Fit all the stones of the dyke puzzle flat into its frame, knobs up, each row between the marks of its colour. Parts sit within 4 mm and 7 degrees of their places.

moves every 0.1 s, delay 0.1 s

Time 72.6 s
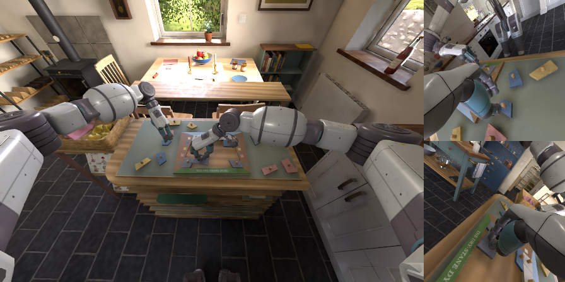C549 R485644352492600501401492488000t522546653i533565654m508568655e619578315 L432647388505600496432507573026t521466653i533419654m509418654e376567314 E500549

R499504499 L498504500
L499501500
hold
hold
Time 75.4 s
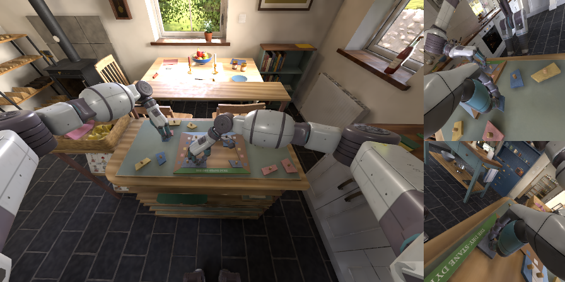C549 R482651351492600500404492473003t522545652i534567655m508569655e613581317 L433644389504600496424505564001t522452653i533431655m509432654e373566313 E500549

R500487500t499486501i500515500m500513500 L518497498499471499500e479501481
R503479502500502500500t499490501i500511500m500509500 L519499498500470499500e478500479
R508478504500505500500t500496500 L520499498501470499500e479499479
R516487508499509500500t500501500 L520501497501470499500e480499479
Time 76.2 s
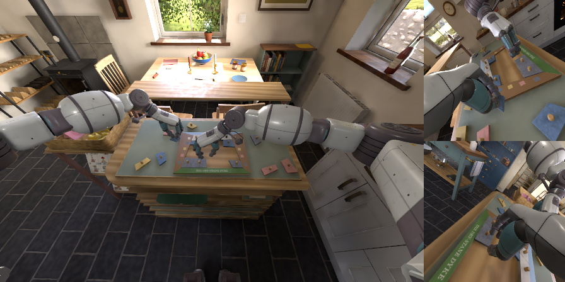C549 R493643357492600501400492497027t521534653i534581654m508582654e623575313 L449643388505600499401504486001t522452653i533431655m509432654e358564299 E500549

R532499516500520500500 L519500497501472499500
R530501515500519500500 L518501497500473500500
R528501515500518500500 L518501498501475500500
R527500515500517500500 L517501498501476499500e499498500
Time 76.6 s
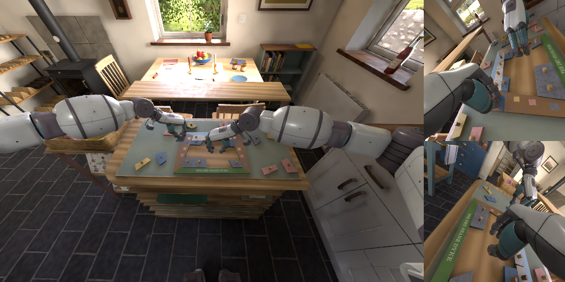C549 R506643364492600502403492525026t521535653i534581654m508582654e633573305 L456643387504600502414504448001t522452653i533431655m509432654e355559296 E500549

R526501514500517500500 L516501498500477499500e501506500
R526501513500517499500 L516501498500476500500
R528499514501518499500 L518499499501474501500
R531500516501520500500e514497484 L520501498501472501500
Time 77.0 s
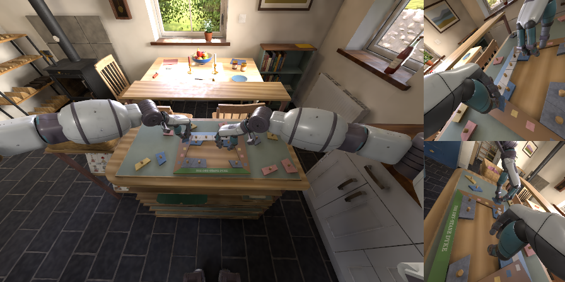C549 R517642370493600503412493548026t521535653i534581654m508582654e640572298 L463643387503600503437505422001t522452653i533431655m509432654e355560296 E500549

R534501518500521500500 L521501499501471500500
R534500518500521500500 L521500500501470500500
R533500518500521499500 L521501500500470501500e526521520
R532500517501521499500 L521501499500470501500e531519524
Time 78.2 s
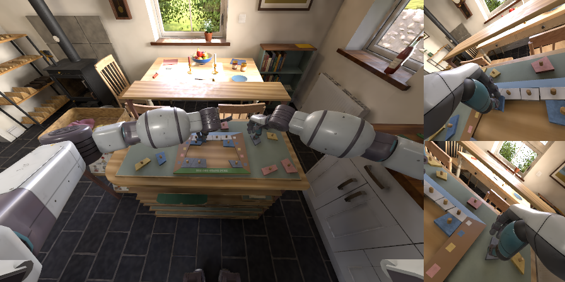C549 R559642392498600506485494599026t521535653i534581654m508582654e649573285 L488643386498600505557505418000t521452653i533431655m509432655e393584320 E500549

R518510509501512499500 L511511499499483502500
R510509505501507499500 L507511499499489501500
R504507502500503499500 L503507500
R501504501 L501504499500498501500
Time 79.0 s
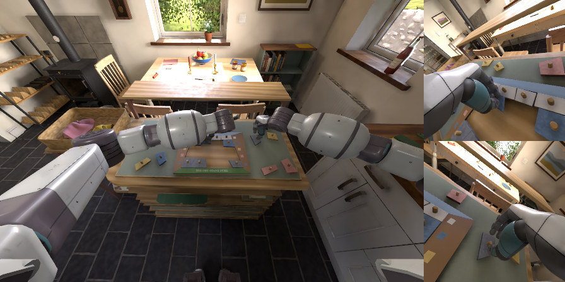C549 R566647396500600506501494600026t521535653i534581654m508582654e648576285 L492647385495600503574506433000t521452653i533431655m509432655e408592323 E500549

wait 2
R500505500t500502500i500498500m501497500 L501503500
R500510500t500504500i500496500m501495500 L503507500500499500500
R500513499t500504500i500496500 L502510499
R500512500t500504500i500496500m500495500 L501509500e501501500
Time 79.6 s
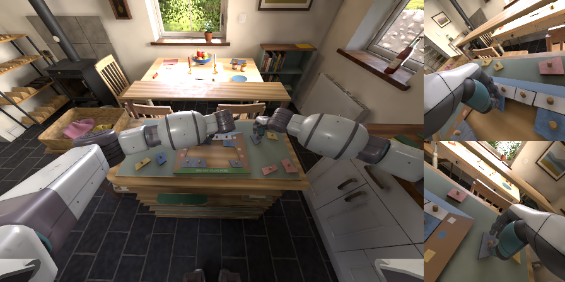C549 R566649396500600506501494600023t521536653i534579654m509579654e648577285 L492649385495600503574506433000t521452653i533431655m509432655e409592323 E500549

R500509501t500504500i500496500m500495500 L499506502
R500505500i500496500m500495500 L498504503
R500502500t500504500i500495500m500495500 L498505502
Rt500504500i500495500m500495500 L499505500
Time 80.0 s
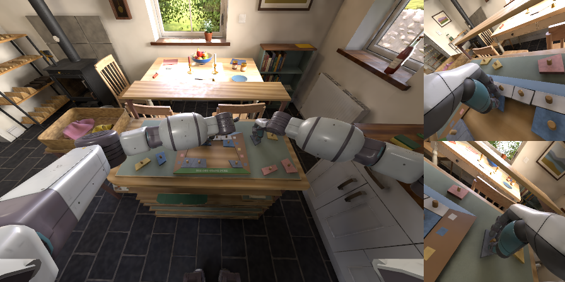C549 R566653396500600506501494600012t522541653i534574654m509573655e647579285 L492652386495600503575506434000t521452653i533431655m509432655e409593323 E500549

R499501500t500504500i500495500m500495500 L500504500
Rt500504500i500495500m500495500 Lt501494499i500504499
Rt500499500i500495500m500499500
Rt500501500i500499500m499498499
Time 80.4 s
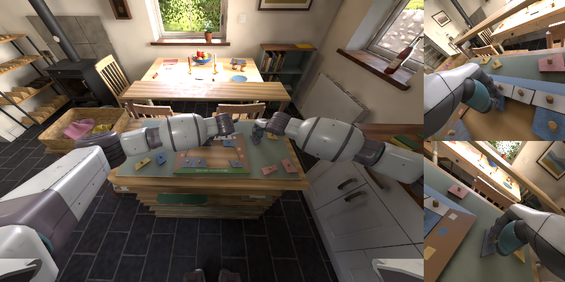C549 R566653396500600506501494600003t522545653i534569655m510568655e647579285 L492653386495600503575506434000t521452653i534431655m509432655e409593322 E500549

Rt500505498i499499499m499497498
Ri499500499
R501500500t500506499i499498499m500496499 Lt501494498i499502499
R501494501t500504499m500497499e502494501 L500503500t500499498i499499499m500499499
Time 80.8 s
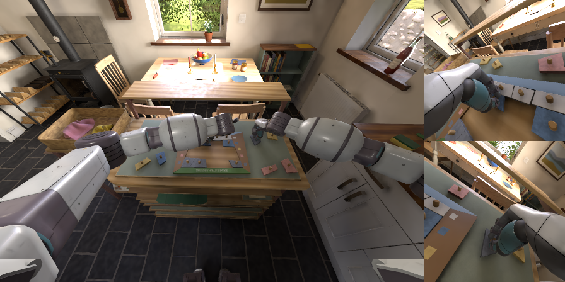C549 R566653396500600506501494600001t522546653i534568655m509567654e647579285 L492653386495600503575506434000t521451653i534432655m509432655e409593322 E500549

R500488501 Lt500508499i500492500m500492499
R496480499500498500500 Lt500513500i501489500m500488500
R493477494500494500500 Lt500515501i500489500m500488501
R487478488500489500500 L500501500t500515502
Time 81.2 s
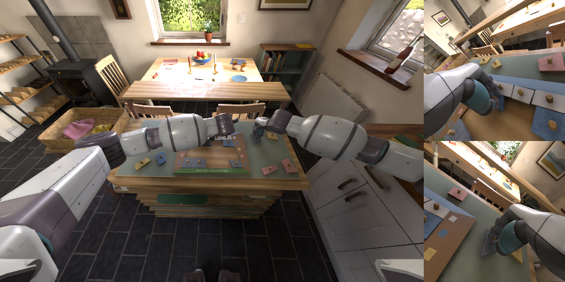C549 R565649395500600506500494600001t522546653i533568654m509566654e648577285 L492653386495600503575506434009t521454652i534425655m509425654e409593322 E500549

R480483483500485500500 L500500499t500513502i499498500m500498500
R474490478500480500500 L501494499t500511501
R471496476499477500500t500505499e505491497 L499488499t500508501
R470500474499476501500e504491498 L494480498t500500501
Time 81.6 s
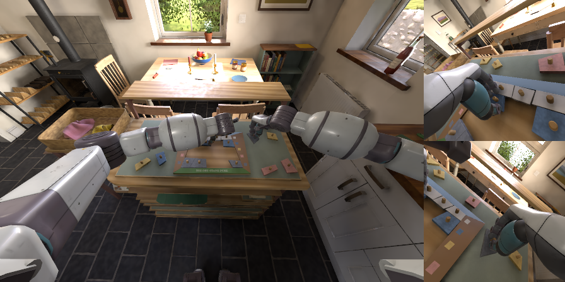C549 R558641388499600507479493598001t522546653i533568654m509566654e651573283 L492652386495600503575506434030t521469653i534419654m509418655e409593322 E500549

R469500473499476501500t500506499i500497499m500497499e502493500 L486478495t500495500
R469501473500476501500t500506498e500495502 L474485489500501500500
R468500473500476501500 L461495483500502499500t500496499
R468501473499476500500i499497499 L450500479499502499500e448493476
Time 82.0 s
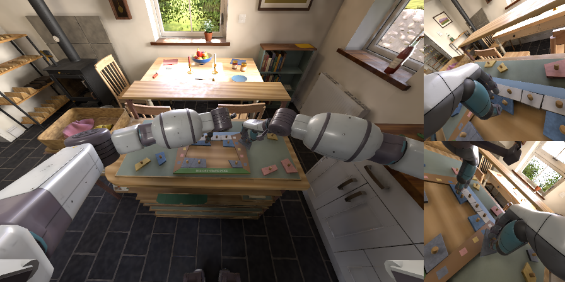C549 R545641377497600506447493585000t522546653i534568654m509566655e651570283 L486644384495600504574507433028t522467654i533419654m509418654e402590321 E500549

R467500473499476500500 L443500477499503500500e444489471
R467501473499476500500 L441500476500503500500e442487466
R469501474499476501500 L441501475500503500500e443488461
R469501474499476501500 L442500475500502500500e446485459
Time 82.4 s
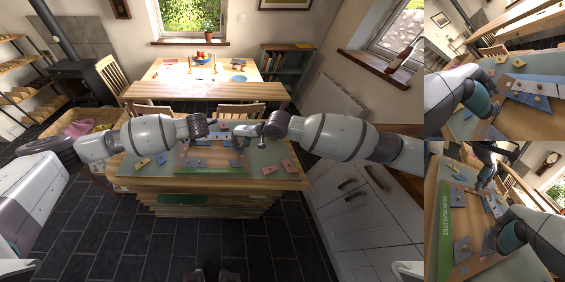C549 R532641366496600506422493562000t522546653i534568654m509566655e650568286 L464644374495600504571506430026t522465653i533419654m509418654e379586309 E500549

R469500474499476500500 L443500476499502500500e449482457
R472504476499478500500 L447503478499502500500e455483458
R476509479499481500500 L454505481500502500500e463485461
R483511485499487500500 L468508487500502500500
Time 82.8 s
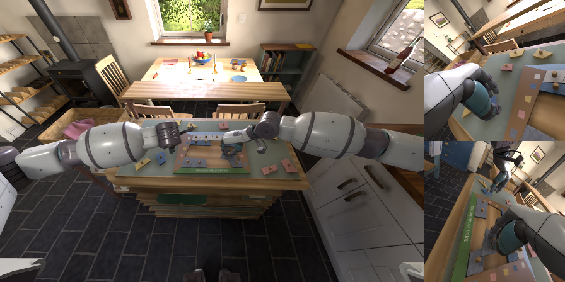C549 R519641356494600504406493533000t522546653i534568654m509566655e646568293 L440645365496600504569506428026t522465653i533419654m509418654e358580292 E500549

R490509492499492500500t500504499 L482509493
R496508496499496500500i499498499m500498499 L493509496
R499505499 L497504499
Rt500504499
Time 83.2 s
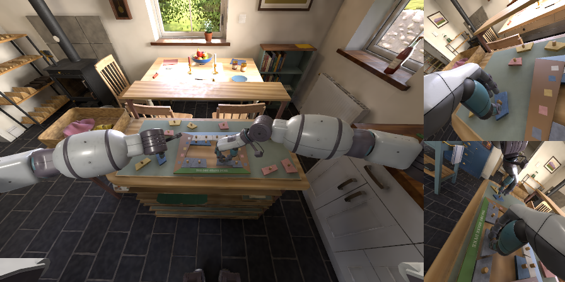C549 R514645351494600503402494520000t522546653i534568654m509566655e642571296 L431648361496600505567506426026t522465653i533419654m509418654e351577283 E500549

hold
L500501500
hold
hold
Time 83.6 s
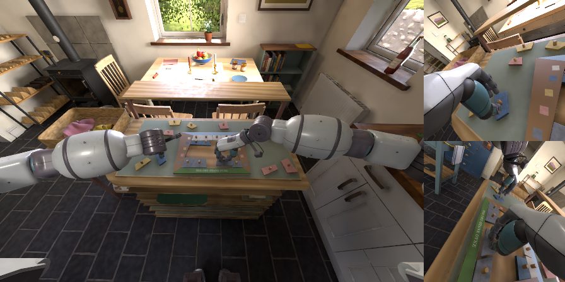C549 R514646351494600503402493520000t522546653i533568654m509566654e642571296 L430648361496600505567506426026t522465653i533419654m509418654e351577283 E500549

R500500500
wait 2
R500503500500498500500 L501505500t500498500i500503500m500503500
R500507500501497500500 L502510500t500496500i500505500m500505500
R500510500 L501513500m500505500
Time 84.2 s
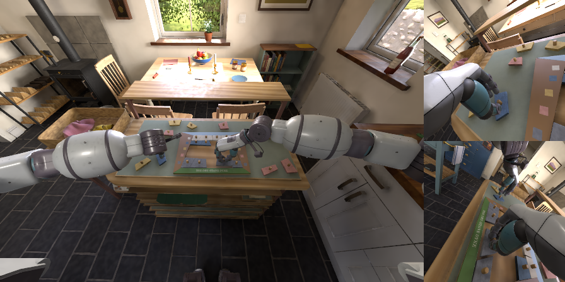C549 R514646351494600503402493519000t522546653i533568654m509566654e642571296 L430649361496600505568506426026t522465653i533420655m509419654e351577283 E500549

R501510500 L500512500t500496500i500505500m500505500
R502507499 L500509500t500496500i500505500m500505500
R502505497 L500505500i500505500m500505500
R502504498 L500502500t499496500i500505500m500505500
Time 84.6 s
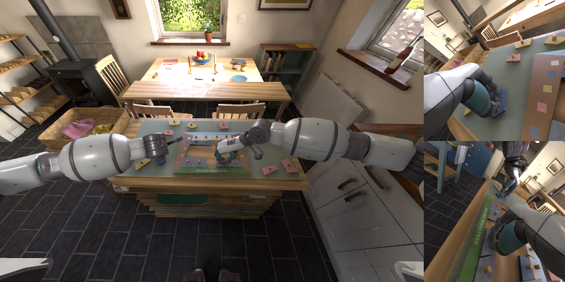C549 R514650351494600503402493517000t522546653i533568654m509566654e642573295 L431654361496600504568506427014t522460653i534426655m509426655e352580283 E500549

R501505499 Lt499496500i500505500m500505500
R500504500 Lt500496500i500505500m500505500
Lt500496500i500506500m500505500
Lt500499500i500501500m500501500
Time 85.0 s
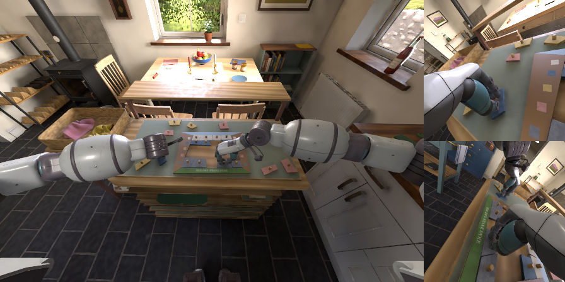C549 R515651350494600503402493517000t522546653i533568654m509566654e642573295 L431654361496600505568506427004t521456653i534432655m509431655e352580283 E500549

Rt500505499m500497499 Lt500496499i499502499m500501499
Rt500506498i500497499 Lt501494498i499502498m500502498
hold
L500499501t501493499i499504499m500504499
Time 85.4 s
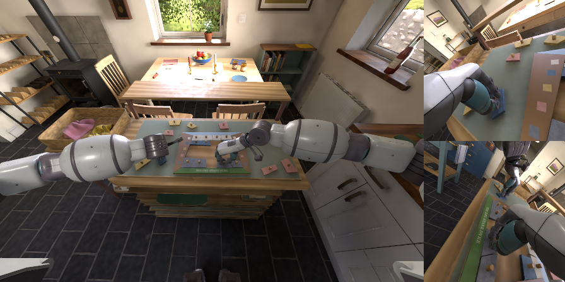C549 R515651350494600503402493517000t522546653i534568654m509566655e642573295 L431655361496600505567506426001t521454653i534433655m509433654e352580283 E500549

R500503500t500501499i499501500m500502499 L500494500t500494499
Rt499494500i500508500m500510500 L500488500
Rt499489501i501510500m500513500 L503481501500503500500e497490502
Rt499488501i501512500m500514501 L507477503500506500500e497488504
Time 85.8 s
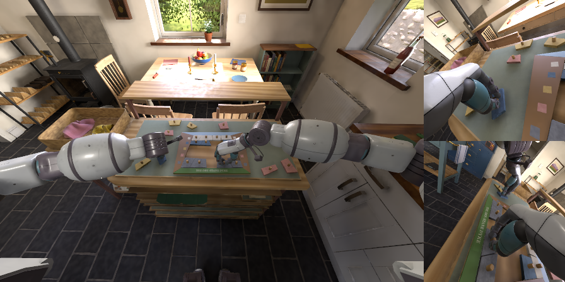C549 R515651350494600503402493517006t522545652i534572654m509571654e642573295 L431651361496600505567506426001t521454653i533433655m509433655e351579283 E500549

Rt499488501i500508500m500508500 L515479506500511500500e499489505
R501500500t500489501 L522484508499517500500
R501494500t500489501 L528490509500521500500
R502488501t500493501 L532496510500524500500
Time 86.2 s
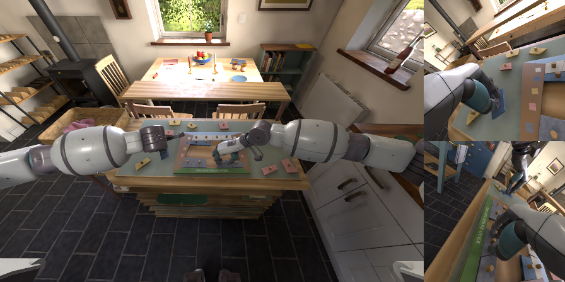C549 R515651350494600503402494517027t521534653i534581654m509582654e642573295 L438643363496600505552506415001t521454653i533433655m509433655e351575285 E500549

R505480505500502500500t500500501 L533500510500526499500
R510478510500505500500t500504500 L532500511500526499500e503495507
R519485520500511500500 L532500511500526499500e503494508
R529495530500516500500t500503499 L533500511500526499500e505495509
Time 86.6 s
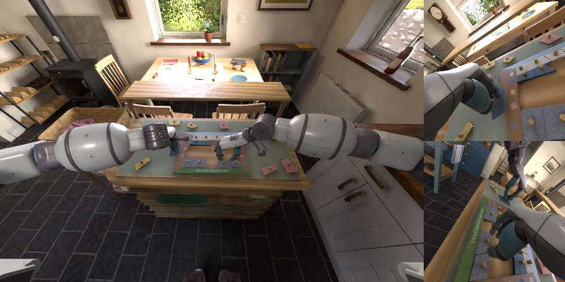C549 R518643353494600504403493522029t521532654i534582654m509582654e644570294 L452643368498600505518506402001t521454653i533433655m509433655e353574288 E500549

R538500538500520500500t500502500 L534501511500526499500e505496510
R543500543500523501500e512492487 L533500512501526499500e506495511
R545501544500524501500 L533501511500526499500e508495512
R545499545501525500500 L532499511500525498500e510494514
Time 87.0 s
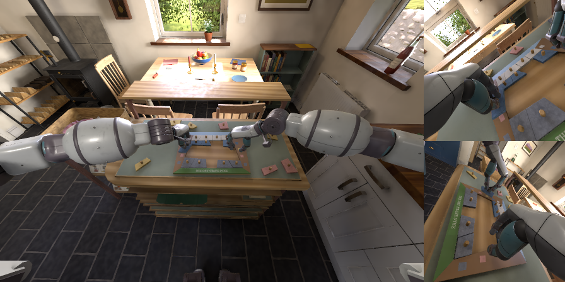C549 R533643369494600504414493550027t521534653i534582654m509582654e648567289 L465643372500600505481505402001t521454653i533433655m509433655e355572292 E500549

R545500545501525499500 L532500511500525498500e511493516
R545501545500524500500 L532501511500526499500
R545500546501524500500 L533500512500526499500
R545500546501525499500 L533500512500526499500
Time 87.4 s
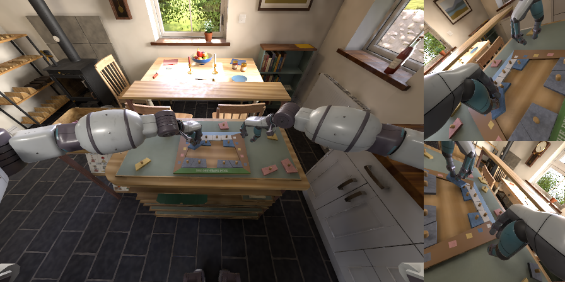C549 R552642388495600505436493576026t521535653i534582654m509582654e651566286 L479643377502600505447505416001t521454653i533433655m509433655e361569300 E500549

R545501545501525499500 L533501512500526499500
R545499546501525499500 L533500512500525499500
R545500545501524499500e492502511 L532500512499525499500
R543500545501524499500 L532501513499525499500
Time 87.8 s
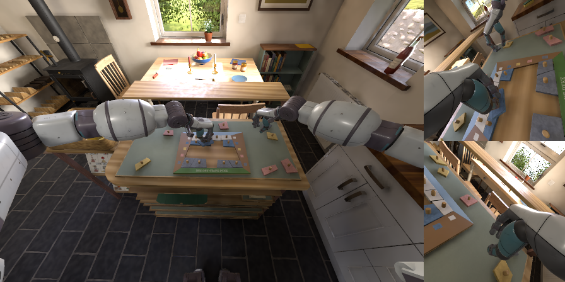C549 R571643407497600506467494594026t521535653i534582654m509582654e649568288 L493643381504600503420505441001t521454653i533433655m509433655e370565310 E500549

R540502541501522499500 L529504512500523499500
R534504535501519499500 L525508510500519500500e528504519
R524508525501513499500 L517510506500514500500e521507513
R514509515501508499500 L511508504500508499500e514507507
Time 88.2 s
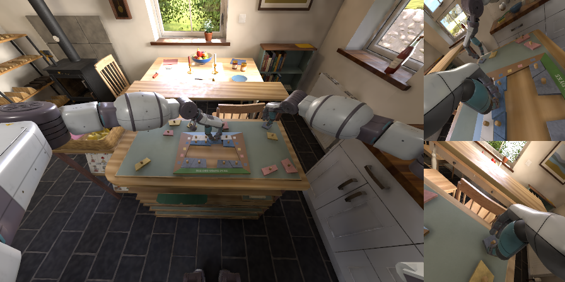C549 R587644423499600506496494600026t521535653i534582654m509582654e645569293 L505645385505600501405505468001t521454653i533433655m509433655e382563319 E500549

R505509507501504499500 L505506501500504499500e507506502
R501504502 L502502500e503503501
L500501500e501501500
Le500501500
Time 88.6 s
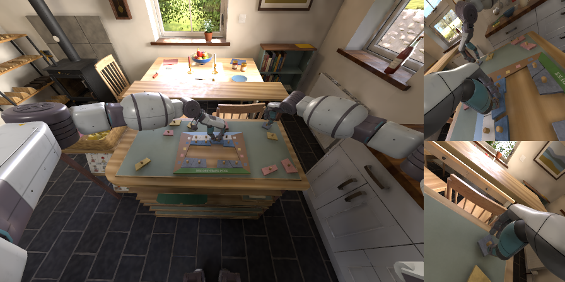C549 R590647426500600506501494600026t521535653i534582654m509582654e642571295 L507647386506600500404506474001t521454653i533433655m509434655e386565322 E500549

R500500501
hold
hold
hold
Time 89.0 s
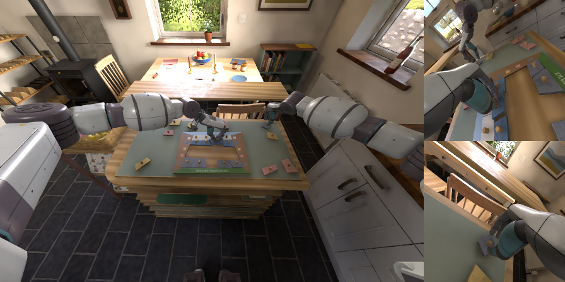C549 R590647426500600506501494600026t521535653i534582654m509582654e642571295 L507647386506600500404506474001t521454653i533433655m509434655e386566322 E500549

R499505500t500502500m500499501 L499502502494502498500
R499510500t500505500i500497501m500495501 L498504504489503496500
R499514500t500505500m500495500 L499506504490503496500
R499513501t500505499i500496500m500494499 L500504503494501497500
